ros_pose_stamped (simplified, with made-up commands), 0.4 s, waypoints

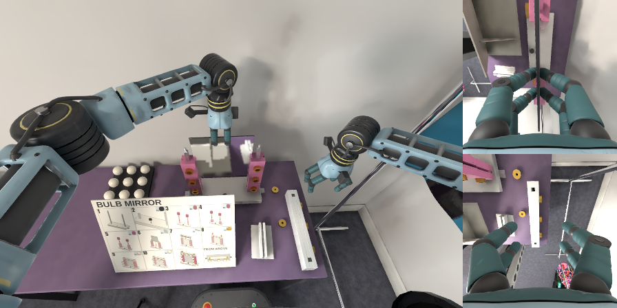R 425 -301 1000, 0 0 -100, 1 -100 0, 67, tips 19 -42 131, 19 42 131, -19 42 131, -19 -41 131. L 543 10 1087, -1 1 -100, 100 0 -1, 0, tips 18 4 130, 19 -9 131, -19 -8 130, -19 5 131. Base. Head -2 52. Camera 130 -5 1545, 61 -2 -79, -4 -100 0
right_pose: {position: {x: 0.4246, y: -0.3006, z: 1.0001}, orientation: {x: -1.000, y: -0.003, z: 0.002, w: 0.002}}
right_gripper: {position: 0.0672}
right_thumb: {thumb_x: 0.0185, thumb_y: -0.0417, thumb_z: 0.1314}
right_index: {index_x: 0.0186, index_y: 0.0417, index_z: 0.1309}
right_middle: {middle_x: -0.0186, middle_y: 0.0416, middle_z: 0.1311}
right_ring: {ring_x: -0.0186, ring_y: -0.0411, ring_z: 0.1305}
left_pose: {position: {x: 0.5427, y: 0.0098, z: 1.0869}, orientation: {x: -0.707, y: -0.707, z: -0.001, w: 0.005}}
left_gripper: {position: 0.0000}
left_thumb: {thumb_x: 0.0181, thumb_y: 0.0041, thumb_z: 0.1304}
left_index: {index_x: 0.0186, index_y: -0.0090, index_z: 0.1306}
left_middle: {middle_x: -0.0186, middle_y: -0.0084, middle_z: 0.1304}
left_ring: {ring_x: -0.0186, ring_y: 0.0046, ring_z: 0.1307}
base: {forward: 0.0000, left: 0.0000, turn_left: 0.000}
head: {pan: -0.041, tilt: 0.906}

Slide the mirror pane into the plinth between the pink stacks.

right_pose: {position: {x: 0.4245, y: -0.3007, z: 1.0001}, orientation: {x: -1.000, y: -0.003, z: 0.002, w: 0.002}}
right_middle: {middle_x: -0.0186, middle_y: 0.0418, middle_z: 0.1311}
right_ring: {ring_x: -0.0186, ring_y: -0.0415, ring_z: 0.1305}
left_pose: {position: {x: 0.5423, y: 0.0105, z: 1.0459}, orientation: {x: -0.707, y: -0.707, z: -0.001, w: 0.004}}
left_thumb: {thumb_x: 0.0182, thumb_y: -0.0225, thumb_z: 0.1119}
left_index: {index_x: 0.0186, index_y: 0.0316, index_z: 0.0979}
left_middle: {middle_x: -0.0186, middle_y: 0.0305, middle_z: 0.0965}
left_ring: {ring_x: -0.0186, ring_y: -0.0348, ring_z: 0.0956}
base: {forward: 0.0000, left: -0.0001, turn_left: 0.000}
